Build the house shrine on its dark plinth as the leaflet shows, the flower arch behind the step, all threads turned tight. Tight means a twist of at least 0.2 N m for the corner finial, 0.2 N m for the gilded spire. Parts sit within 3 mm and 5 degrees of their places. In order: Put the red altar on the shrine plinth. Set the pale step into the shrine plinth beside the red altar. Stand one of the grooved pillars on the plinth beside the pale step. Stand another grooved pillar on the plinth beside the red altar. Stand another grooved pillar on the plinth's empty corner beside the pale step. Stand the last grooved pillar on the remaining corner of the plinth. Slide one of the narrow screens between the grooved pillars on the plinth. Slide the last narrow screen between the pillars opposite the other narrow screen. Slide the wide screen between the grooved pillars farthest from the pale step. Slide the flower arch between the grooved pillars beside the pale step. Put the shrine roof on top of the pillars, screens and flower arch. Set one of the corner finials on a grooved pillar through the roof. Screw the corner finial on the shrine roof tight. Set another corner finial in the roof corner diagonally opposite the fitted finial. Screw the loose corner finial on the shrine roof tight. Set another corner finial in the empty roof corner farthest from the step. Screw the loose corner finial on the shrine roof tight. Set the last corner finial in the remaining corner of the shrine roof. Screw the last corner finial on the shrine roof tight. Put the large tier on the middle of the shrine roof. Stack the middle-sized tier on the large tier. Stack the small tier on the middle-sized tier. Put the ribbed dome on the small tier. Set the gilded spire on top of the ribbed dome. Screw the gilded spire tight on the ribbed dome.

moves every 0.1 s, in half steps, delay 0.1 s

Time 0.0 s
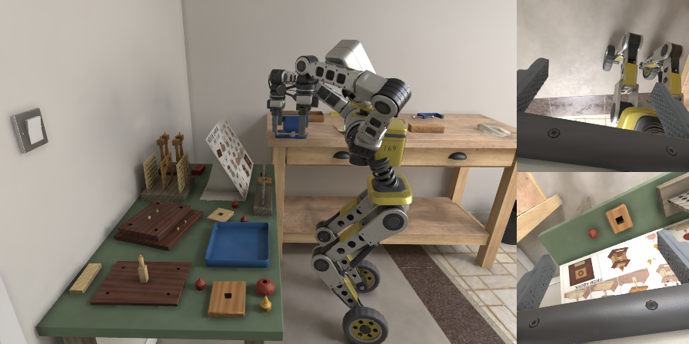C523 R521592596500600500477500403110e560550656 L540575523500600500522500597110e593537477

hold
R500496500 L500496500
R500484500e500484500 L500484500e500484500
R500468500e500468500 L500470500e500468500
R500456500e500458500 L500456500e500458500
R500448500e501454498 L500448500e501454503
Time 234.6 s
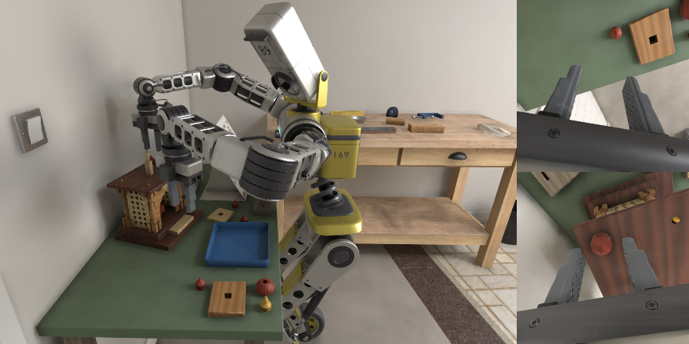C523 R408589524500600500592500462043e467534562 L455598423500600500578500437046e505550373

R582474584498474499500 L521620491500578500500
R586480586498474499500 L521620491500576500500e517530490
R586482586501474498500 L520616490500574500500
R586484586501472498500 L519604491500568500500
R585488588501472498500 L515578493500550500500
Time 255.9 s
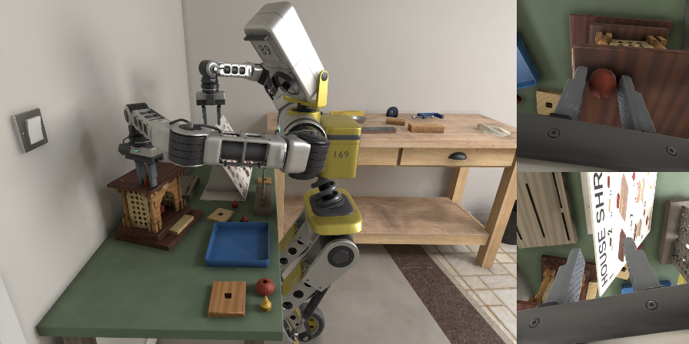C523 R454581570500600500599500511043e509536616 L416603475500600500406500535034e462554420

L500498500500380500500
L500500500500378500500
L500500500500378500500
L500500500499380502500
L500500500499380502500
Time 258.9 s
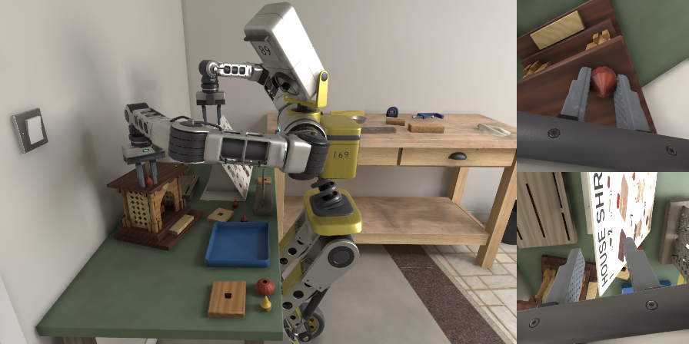C523 R454581570500600500599500511043e509537616 L416603475500600500407500462026e462553420

L501500498500620500500
L501500498500620500500
L500500497500620500500
L498500499500620500500
L498500499500620500500
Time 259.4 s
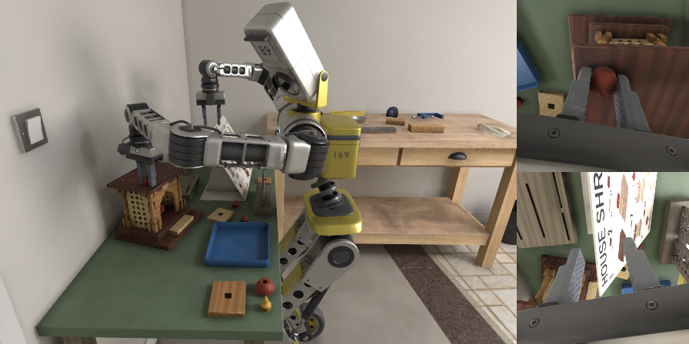C523 R454581570500600500599500511043e509537616 L416603475500600500418500558026e462555419

L500500500500620500500e499500502
L500500500500622500500
L500500500500622500500
L500500500500612500500
L500500500500570500500
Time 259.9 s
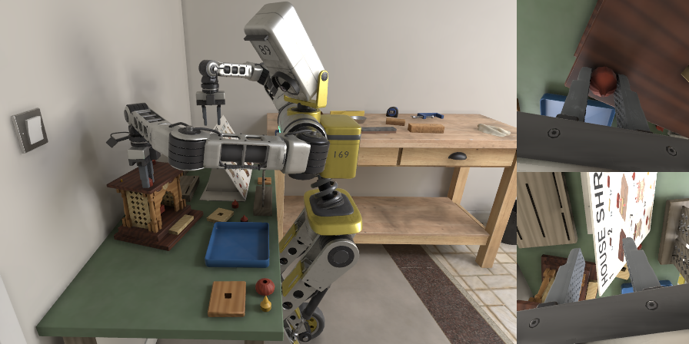C523 R454581570500600500599500511043e509536616 L416603475500600501525499597026e462556419

L500500500500526500500
hold
hold
L500500500497452500510
L500500500497402500508
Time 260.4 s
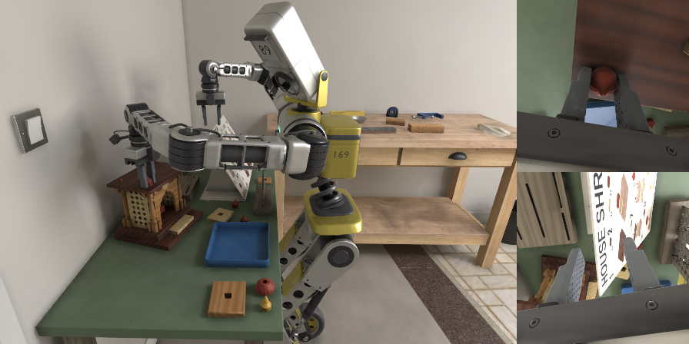C523 R454581570500600500599500511043e509536616 L416603475500600500523500597028e462556420

L500500500500380500500
L500500500500380500500e503488500
L500500500500380500500
L500498500500380500500
L500500500500380500500
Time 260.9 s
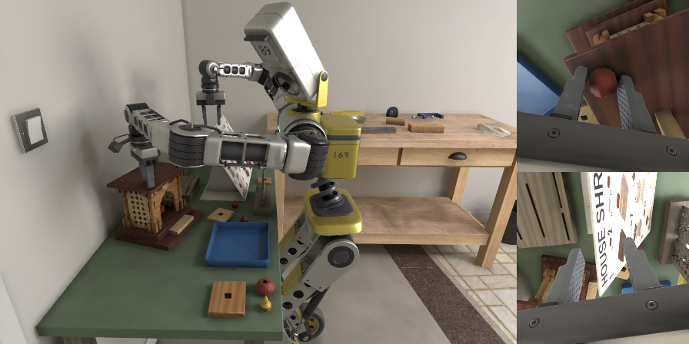C523 R454581570500600500599500511043e509537616 L416603475500600500423500564034e462554420

L500500500500378500500
L500500500499378502500
L500500500499380502500
L500500500500380500500
L500500500500380500500
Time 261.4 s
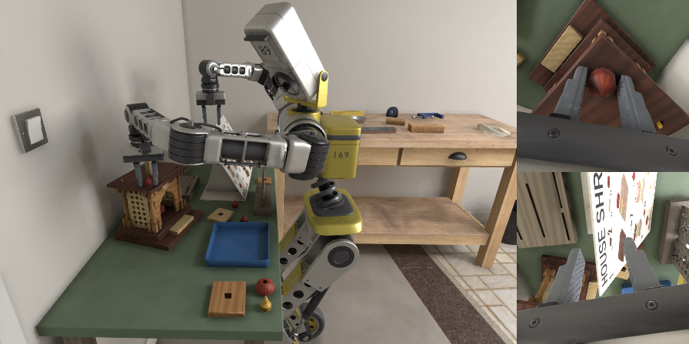C523 R454581570500600500599500511043e509537616 L416603475500600500409500459034e462553420

L500500500500380500500
L500500500500380500500e503486500
L500500500500380500500
L500500500499380502500
L500500500499380502500
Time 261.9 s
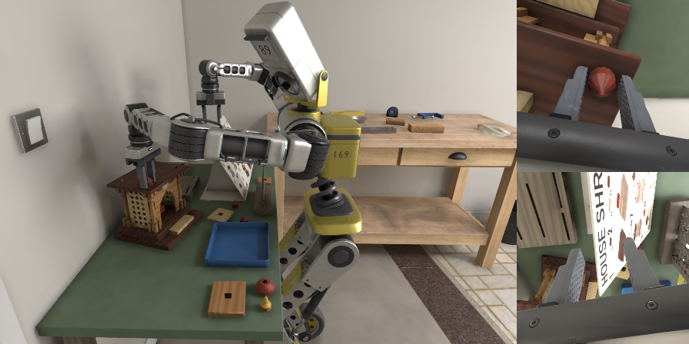C523 R454581570500600500599500511043e509536616 L416603474500600500486500401034e463550420

L500500500500380500500
L502500501500378500500
L500500500500378500500
L500500500500380500500
L500500500500380500500e504482505
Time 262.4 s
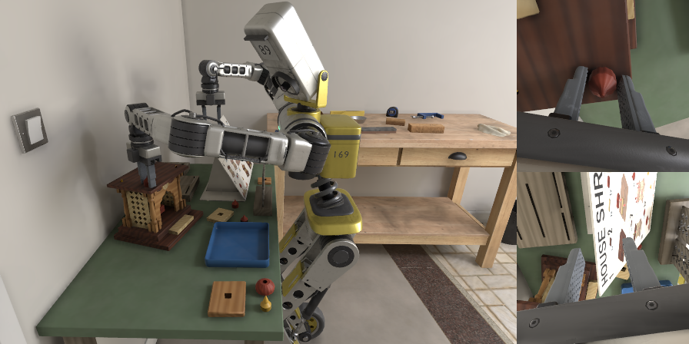C523 R454581570500600500599500511043e509536616 L416603475500600500583500444034e463548420

L500500500500380500500
L499498502500396500487
L500500500500478500500
L500500500500568500500
L500500500500612500500
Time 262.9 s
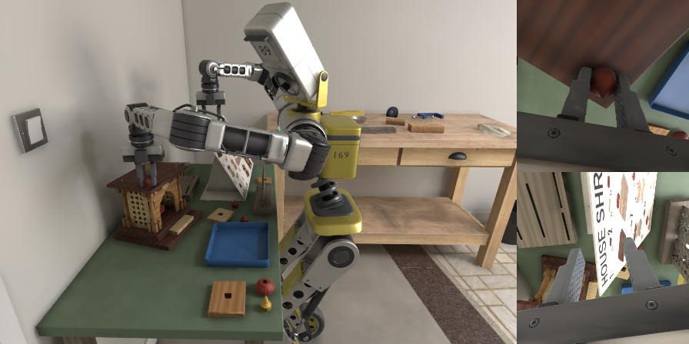C523 R454581570500600500599500511043e509537616 L416603475500600500600500503026e464546421

L500500500500620500500
L500500500500622500493
L500500500500622500500
L500500500500620500500
L501500498500620500504
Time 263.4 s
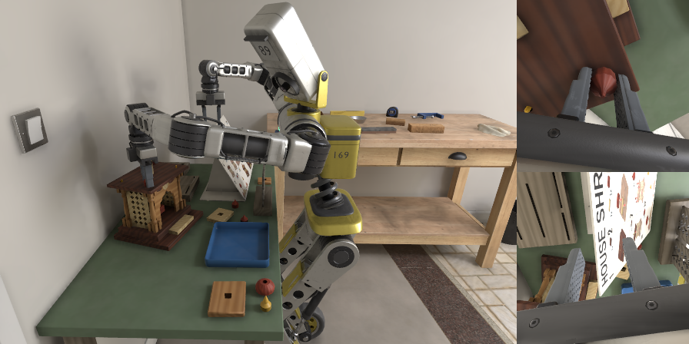C523 R454581570500600500599500511043e509537616 L416604475500600500537500407026e463550420

L501500498500620500500
L500500500498620499500
L500500500498620499500
L500500500500622500500e500500500
L501500498500622500500
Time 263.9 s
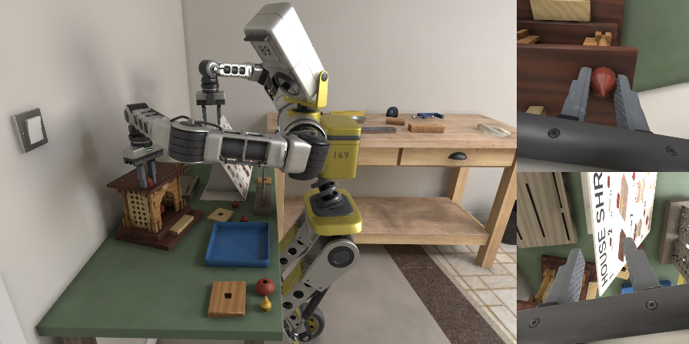C523 R454581570500600500599500511043e509537616 L416604475500600500433500426026e463552420

L501500498500620500500
L500500500500620500500
L500500500500620500500
L500500500500620500500
L498500499500620500500
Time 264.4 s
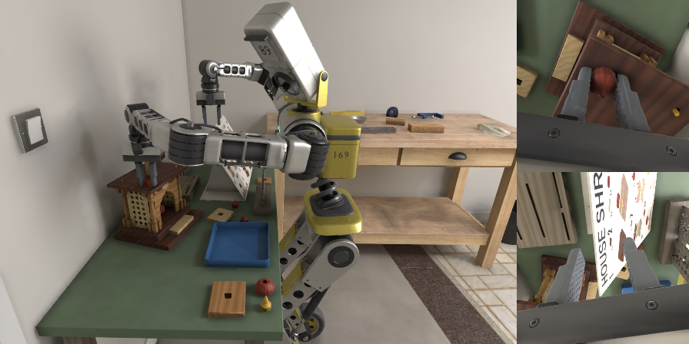C523 R454581570500600500599500511043e509537616 L416604475500600500404500527026e462554420

L498500499500622500500
L500500500500622500500
L500500500500620500500
L500500500500620500500
L500500500500620500500
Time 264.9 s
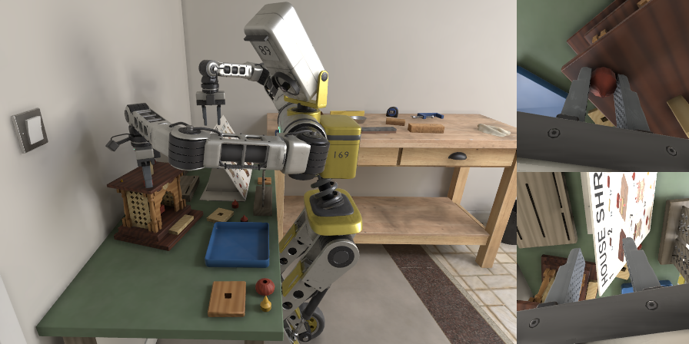C523 R454581570500600500599500511043e509537616 L416604475500600500472500596026e462556419

L498500499500612500500
L500500500500572500500
L501500498500528500500
hold
hold
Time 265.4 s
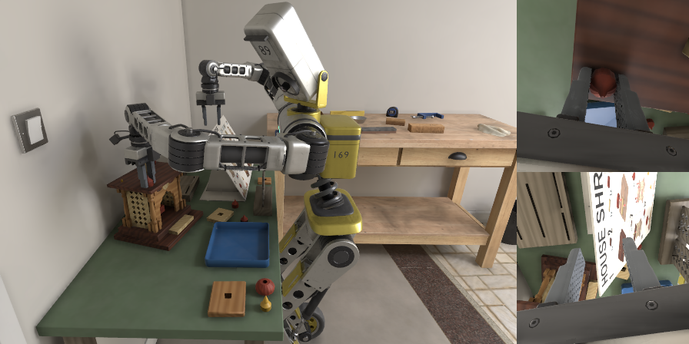C523 R454581570500600500599500511043e509537616 L416604475500600500535500594026e462557419

L501500498498502499510
L501500498498502499509
L500500500500500500500
hold
L500500500500492500500
L500500500500450500500e500492500
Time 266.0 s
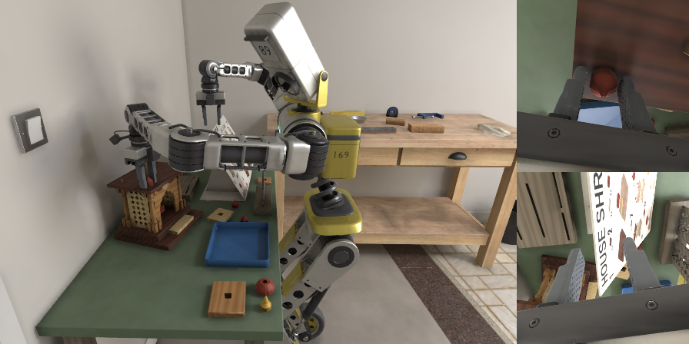C523 R454581570500600500599500511043e509537616 L416604475500600500535500594035e462557420

L500500500500406500500
L500500500500384500500
L500500500500380500500
L500498500500380500500
L500500500500388500487
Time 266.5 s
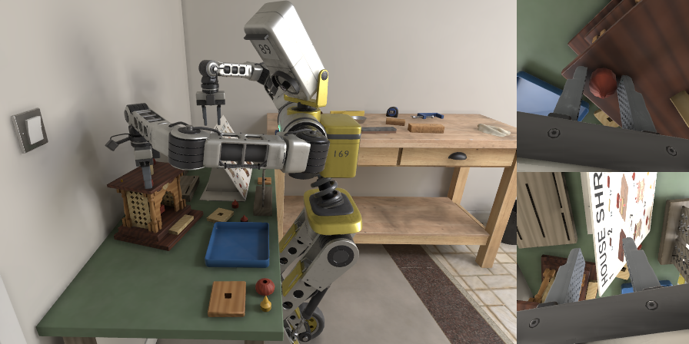C523 R454581570500600500599500511043e509536616 L416604475500600500448500586035e462555420

L500500500500428500500
hold
L500500500500496500492
L500500500500508500500
L500500500500550500500
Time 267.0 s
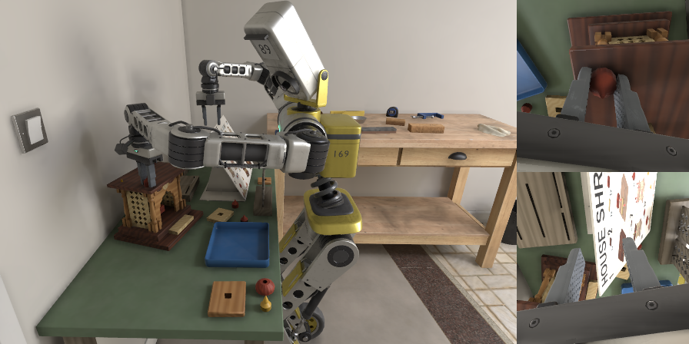C523 R454581570500600500599500511043e509536616 L416604475500600500418500557026e462555420

L500500500500594500500
L500500500500616500500
L500500500500622500504e502496501
L500500500500624500500
L501500498500616500500
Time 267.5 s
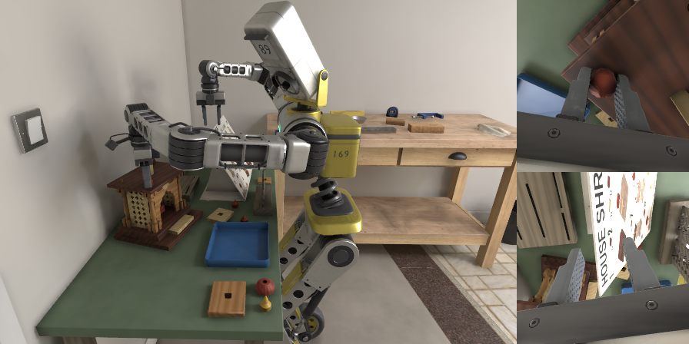C523 R454581570500600500599500511043e509537616 L416604475500600500493500600027e462555420

L501500498500572500500
L501500498498528499500
hold
hold
hold
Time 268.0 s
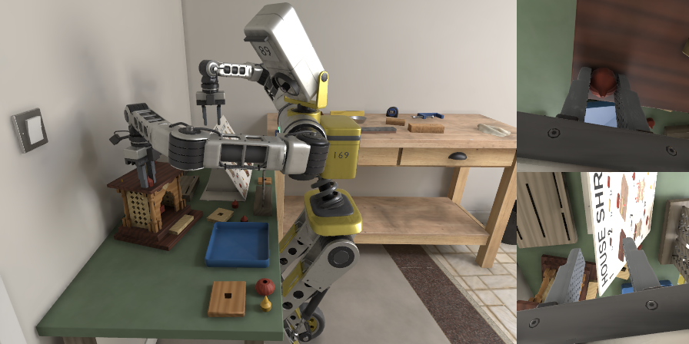C523 R454581570500600500599500511043e509537616 L416604475500600500536500593026e462556420

hold
L498500499500500500516
hold
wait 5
L502484501
L503466500
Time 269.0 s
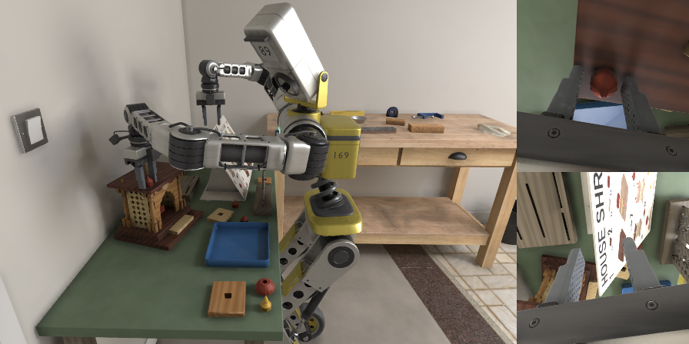C523 R454581570500600500599500511043e509537616 L416603475501600500536500593042e462555420

L508440503499494502500
L520428510500484500500
L552450523500460500500
L584490534500436500504
L598528536500426500500
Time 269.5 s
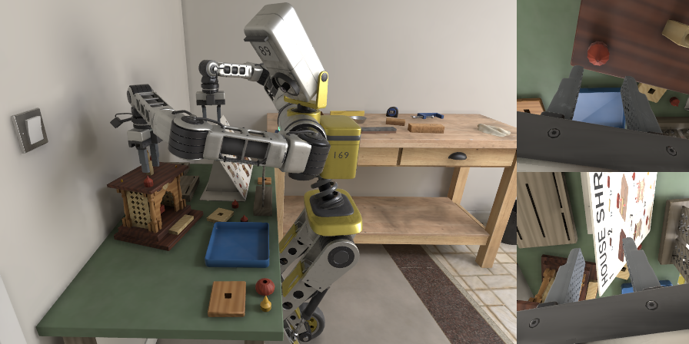C523 R454581570500600500599500511043e509537616 L424590478500600500515500599043e464549419

L596552537500424500500
L595568536500426500500
L590574535501430498500e497514498
L589576534501432498500
L590578535501432498500
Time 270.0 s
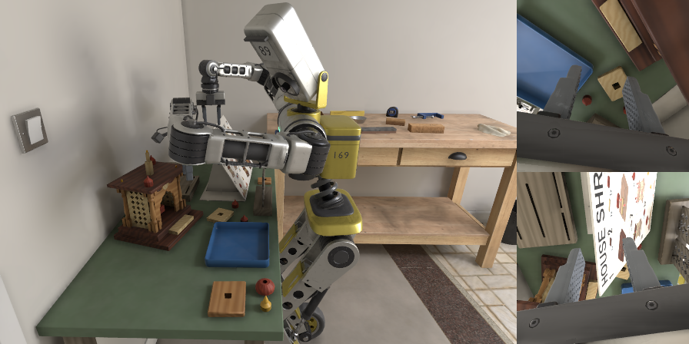C523 R454581570500600500599500511043e509537616 L447604487499600500456500590046e464551417

L589578534501432498500
L588576536500432500500
L588576536500432500500
L587576533502432501500
L583572532503436500500
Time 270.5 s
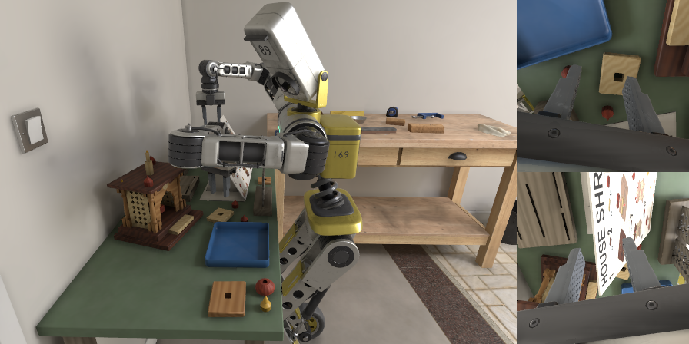C523 R454581570500600500599500511043e509536616 L473626497500600499409500541046e459560429

L575564529503442500500
L555546523500456500500
L535528513500472500500
L515514506501486498500
hold
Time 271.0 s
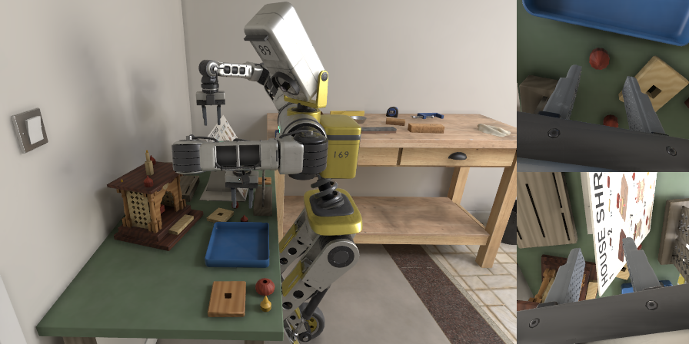C523 R454581570500600500599500511043e509536616 L487639502500600500400500503046e458568439

L500500500500500500500
hold
L500502500
L498512499
L498528499
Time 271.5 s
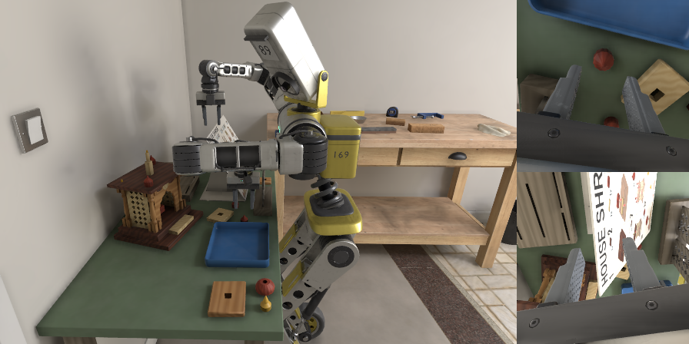C523 R454581570500600500599500511043e509536616 L488640503500600500400500501046e458569439

L501548498
L501560498
L500554500
L500538500
L500520500
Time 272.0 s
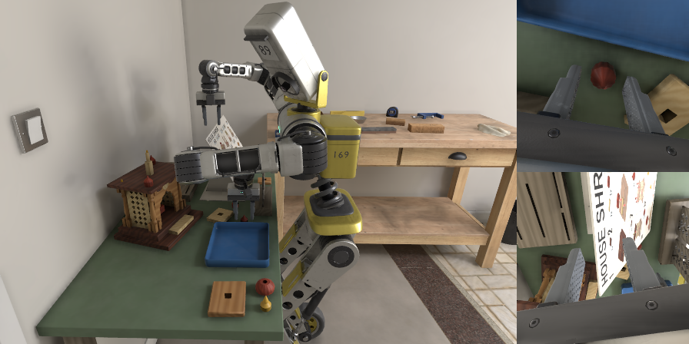C523 R454581570500600500599500511043e509536616 L488653502500600500400500501046e459577440

hold
hold
hold
L498498499500500500460
L500500500500500500460
L500500500500500500460
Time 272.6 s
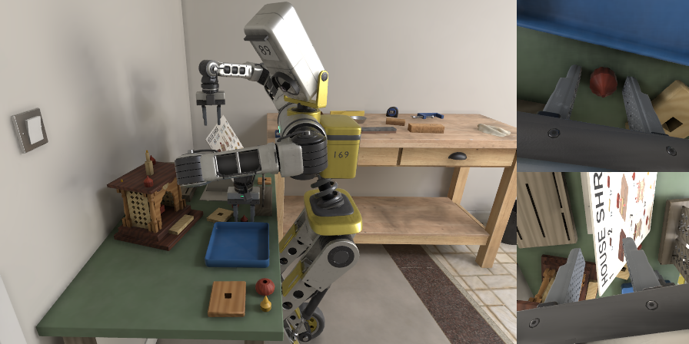C523 R454581570500600500599500511043e509536616 L488654502500600500400500501029e459577440

L500500500500500500490
L500500500500500500490
L500500500500500500490
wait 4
L500484500
L500462500
L500430500e495450496
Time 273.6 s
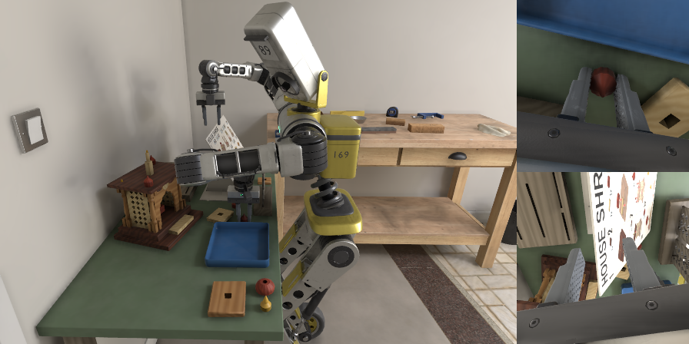C523 R454581570500600500599500511043e509536616 L488652502500600500400500501026e459577440

L500404500e496438495
Re500500500 L500386500e498432489
L500380500
L500380500
L500390500
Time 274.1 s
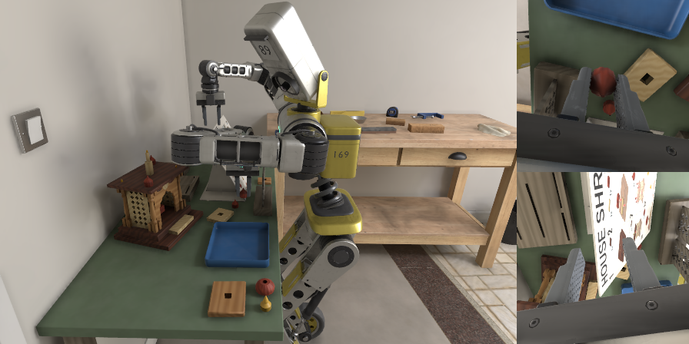C523 R454581570500600500599500511043e509536616 L488621502500600500400500501026e459557437

L500420500
L500450500
L500476500
hold
hold
